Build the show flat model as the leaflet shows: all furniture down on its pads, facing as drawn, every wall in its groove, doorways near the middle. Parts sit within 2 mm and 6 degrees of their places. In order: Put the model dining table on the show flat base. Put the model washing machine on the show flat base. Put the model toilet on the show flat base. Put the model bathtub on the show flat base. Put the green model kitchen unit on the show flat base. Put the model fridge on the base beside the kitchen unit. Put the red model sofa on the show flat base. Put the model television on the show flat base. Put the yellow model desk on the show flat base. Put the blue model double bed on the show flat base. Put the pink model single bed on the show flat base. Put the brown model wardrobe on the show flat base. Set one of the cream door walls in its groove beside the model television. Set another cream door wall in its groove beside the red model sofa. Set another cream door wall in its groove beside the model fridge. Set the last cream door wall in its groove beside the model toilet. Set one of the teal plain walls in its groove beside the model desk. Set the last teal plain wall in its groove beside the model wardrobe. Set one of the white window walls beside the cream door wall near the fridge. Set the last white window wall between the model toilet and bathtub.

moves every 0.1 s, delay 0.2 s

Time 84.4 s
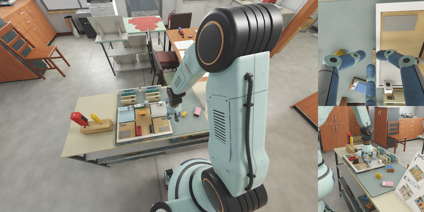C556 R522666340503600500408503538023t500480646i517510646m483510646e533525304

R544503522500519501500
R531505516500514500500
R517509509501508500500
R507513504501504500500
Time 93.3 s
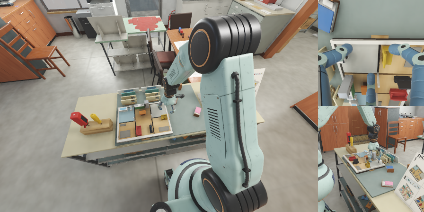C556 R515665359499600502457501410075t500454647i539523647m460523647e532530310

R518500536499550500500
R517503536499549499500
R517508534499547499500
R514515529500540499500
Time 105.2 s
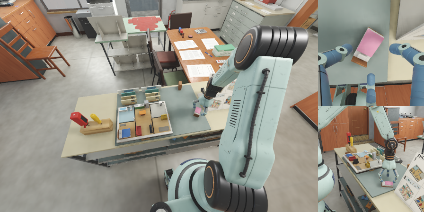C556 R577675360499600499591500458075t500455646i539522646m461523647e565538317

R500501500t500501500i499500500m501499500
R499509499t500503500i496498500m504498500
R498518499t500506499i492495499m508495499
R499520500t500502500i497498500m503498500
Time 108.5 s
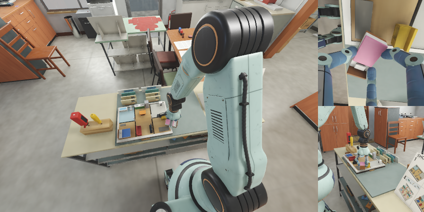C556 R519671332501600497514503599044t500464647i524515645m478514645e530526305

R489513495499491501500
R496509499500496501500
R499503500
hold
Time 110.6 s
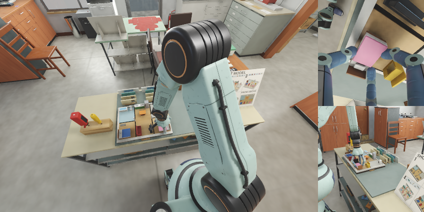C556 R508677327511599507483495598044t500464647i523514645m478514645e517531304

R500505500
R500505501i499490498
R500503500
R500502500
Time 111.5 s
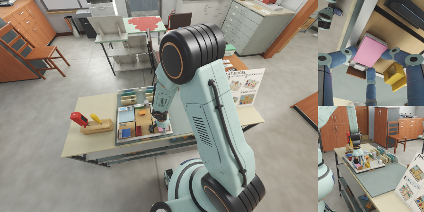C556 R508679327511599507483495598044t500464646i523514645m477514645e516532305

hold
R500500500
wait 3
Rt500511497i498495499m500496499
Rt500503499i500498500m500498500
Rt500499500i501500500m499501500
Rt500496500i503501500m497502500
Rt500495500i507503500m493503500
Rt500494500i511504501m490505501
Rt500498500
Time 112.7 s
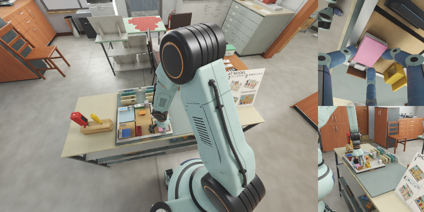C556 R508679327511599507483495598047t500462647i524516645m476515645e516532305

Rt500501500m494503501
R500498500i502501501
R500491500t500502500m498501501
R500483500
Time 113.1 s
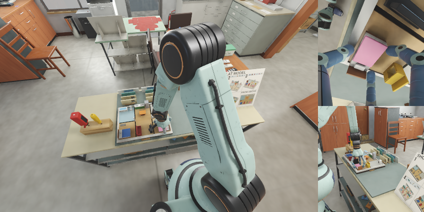C556 R508679327511599507483495598063t500458647i534519646m467519646e516532305

R500477499
R500476499
R500486500
hold
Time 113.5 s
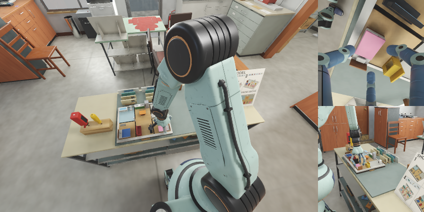C556 R508674327511599507483495598064t500460647i535520647m465520647e518527300

hold
R500500500
Rt500501500i499500500m501499500
R501497502t500512500i490494500m510494500
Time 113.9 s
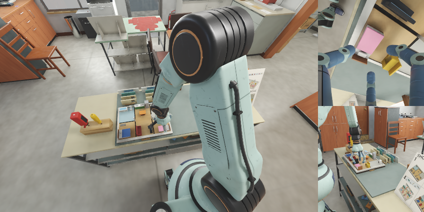C556 R508669327511599507483495598064t500460647i535520647m465520647e520525298

R502492506500500501500
R506489515t500502500i498499500m502499500
R512490527499501501500t500504499i494496498m507496498
R517493539t500501500i499500500m501500500
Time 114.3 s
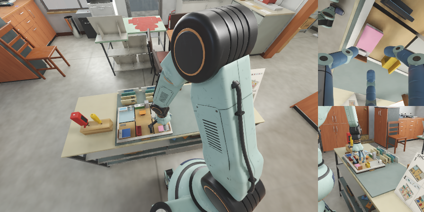C556 R508668328511599507483495598054t500466647i531518647m469518647e521524297

R520495550499502502500t500507498i493496498m507496498
R523497556499502502500t500508498i490495497m509495497
R524498556499502502500t500511497i487492495m513492495
R523499557500502502500t500497501i502501501m498501501
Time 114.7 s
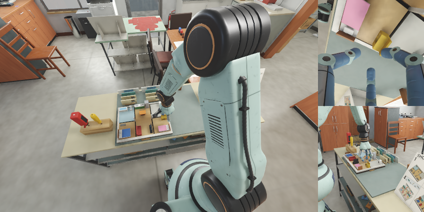C556 R515664344508600505485496599041t500471646i525514646m475514646e528525302

R523500557500501502500t500495502i506504503m494503503
R524500558500502502500i508505504
R523499557500502501500
R523499557500502501500
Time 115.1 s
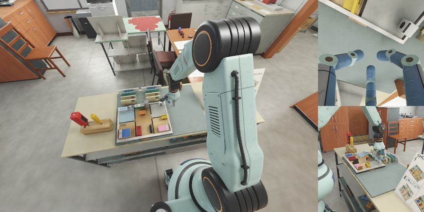C556 R525664369505600503488498599032t500474645i520511645m480511645e535533313

R523500557499502502500
R523501557499502502500
R523501557500502502500
R522502553
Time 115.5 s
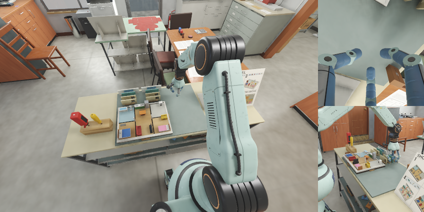C556 R535664394502600501491500600038t500472646i523514647m477513646e541547325

R518503546501501501500
R514505534501501501500
R508507521
R504505510501501500500
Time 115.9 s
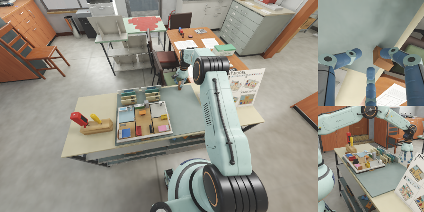C556 R544665417500600499494501600038t500472646i524514647m476513646e547570336

R501502504
hold
hold
R500502500
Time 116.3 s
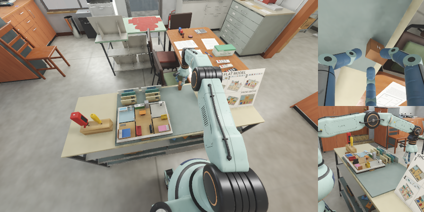C556 R546667422499600500495500600038t500472646i524514647m476513646e549580339

R501508502
R501515503
R501518502
R500515501
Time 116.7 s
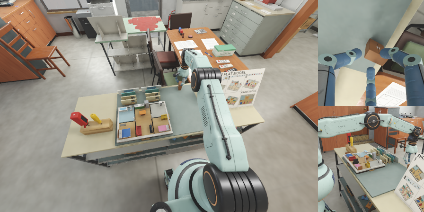C556 R547669423499600500495500600038t500472646i524514647m476513646e549582339

R500508501
R500503500
hold
hold
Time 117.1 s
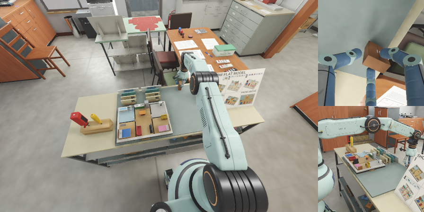C556 R547674423499600500495500600038t500472646i524514647m476513646e549587340

Rt500505500i495497500m505498500
Rt500511500i490494500m510495500
Rt500511500i490494500m510494500
Rt500502500i496498499m503498499
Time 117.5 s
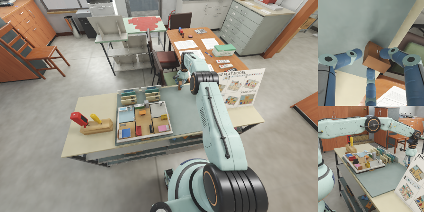C556 R547674423499600500495500600034t500475646i522513647m478513647e549587340

Rt500501498i494497496m506497496
Rt500505496i489495493m510495493
R500499500i490495494
R500492500m510497496
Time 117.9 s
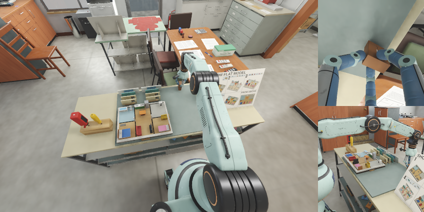C556 R547674423499600500495500600025t500480646i518510647m481510647e549587340

R499484500i491496496
R498472498
R496462496499498500500
R489456490499495500500
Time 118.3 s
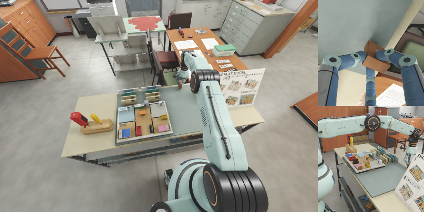C556 R546669423499600500495500600023t500481645i518509646m482509646e549585339

R481456483500492500500
R471461476500487500500
R463471469499483500500
R456483463499481500500
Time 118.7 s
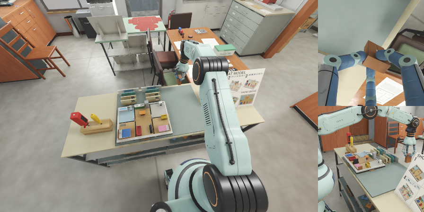C556 R540651418499600500486500599023t500481645i518509646m482509646e546567335

R452492460500479500500
R451497459500479500500
R452499460499479501500i490497496
R452500460499478501500
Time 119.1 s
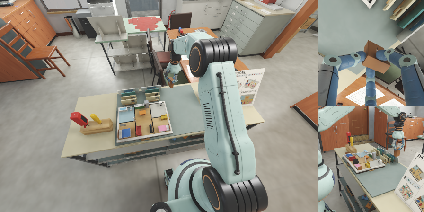C556 R524645404500600500460500592023t500481645i518509646m482509646e537547325

R453500461499479500500
R452500460499479500500
R450500459499479501500i490497496
R452500460500479501500
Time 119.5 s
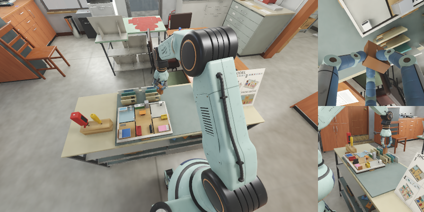C556 R500644384500600500430500572023t500482645i517509646m482510646e528537315

R452500460500479501500
R452500459499479501500
R451499459499478501500
R451499460500478501500
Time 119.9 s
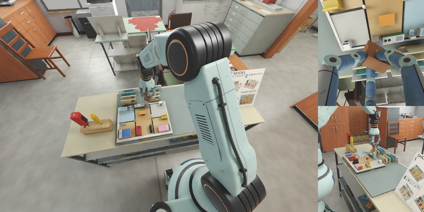C556 R479644366499600500411499546023t500482645i517509646m482510646e519532306

R452500461500479500500
R452503460500479500500
R453508461500479501500
R458516465499482501500
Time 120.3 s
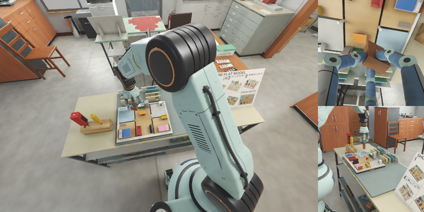C556 R457644349499600499401499515023t500482645i517509646m482510646e509531299

R464524470499485501500
R475532480500489501500m511497496
R485535488500493501500t500504499
R493531494i490497496
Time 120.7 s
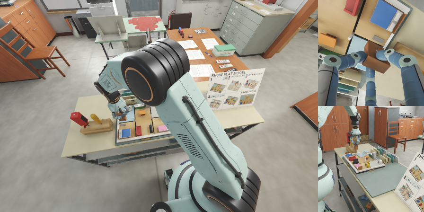C556 R440653334499600499401499489023t500482645i517509646m482510646e498535294

R498522498500499501500
R500511500
hold
hold
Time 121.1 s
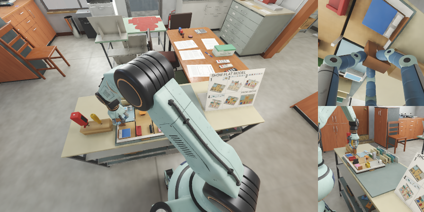C556 R437665332498600499401498484023t500482645i518509646m482510646e492542295

Ri489498496m511496495
R500500500
R500502501
R501504501
R501505502
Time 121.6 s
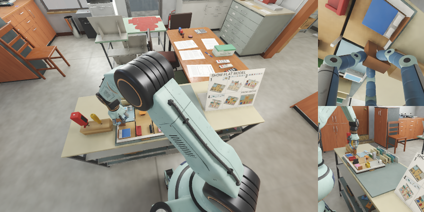C556 R437665332498600499401498484023t500482645i517510646m482510646e492543296

R501506502501500499500
R501506501
R500505500
R500505500
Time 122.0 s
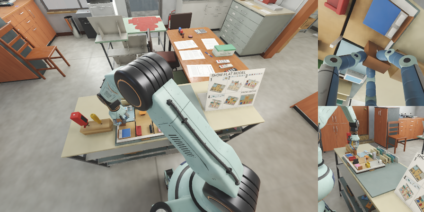C556 R438667333498600499401498484023t500482645i517510646m482510646e491544296

R500504500t500503498
R500502500
Rm511497495
Ri489497496
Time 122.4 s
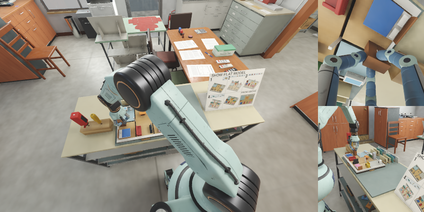C556 R438669333499600500401499484023t500482645i517510646m482510646e490545297

hold
Rt500502499i493498497m507498497
Rt500501500i498500500m502499500
Rt500498500i501501500m499501500
Rt500497500i502502500m498501500
hold
Ri501501500m499501500
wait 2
R500498500
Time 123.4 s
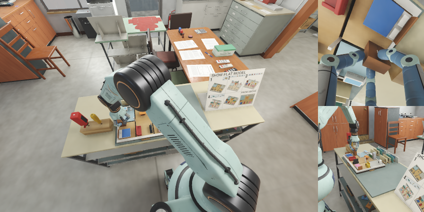C556 R438669333499600500401499484029t500479645i520511646m480511646e490545297

R500491500
R502484501500502500500
R508481504500508500500
R516483509499517500500i501501500
R527488516499529500500t500498501m499501500
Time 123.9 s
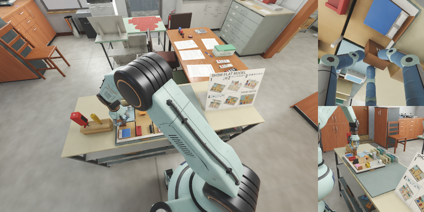C556 R438666333499600500401499484029t500479645i520511646m480511646e492543296

R536493520499538500500t500497501i502501500
R542497524499545499500m498501500
R545499526499549499500t500498501m499501501
R545500526499550499500m499501501
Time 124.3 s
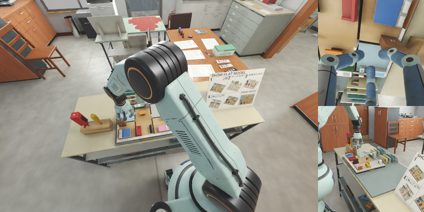C556 R447660338498600499401498517030t500478645i521512646m480512646e499538298

R546500527500551499500t500499501
R546500526500550499500
R546500526499550499500
R546500526500550500500
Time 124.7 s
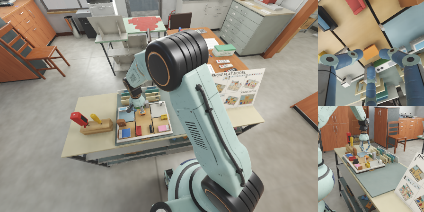C556 R469659351499600499447500585034t500475646i522512646m478513647e509535303

R546500526500550499500
R545500526500549499500
R546501527500550499500
R545500526500549499500
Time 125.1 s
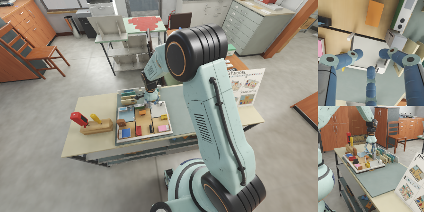C556 R489659362499600499520501598035t500475647i522512646m478513647e520534309

R547500526500551499500
R547500526500551500500
R545500526500549500500
R545500526500550499500
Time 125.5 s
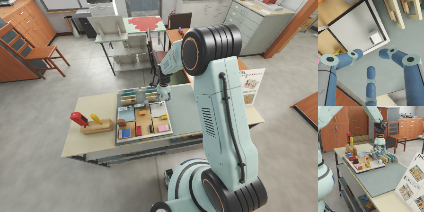C556 R509660373499600499582501557035t500475647i522512646m478513647e530536314

R546500526500550499500
R546500526500550499500
R547500527500551499500
R546500526500550499500
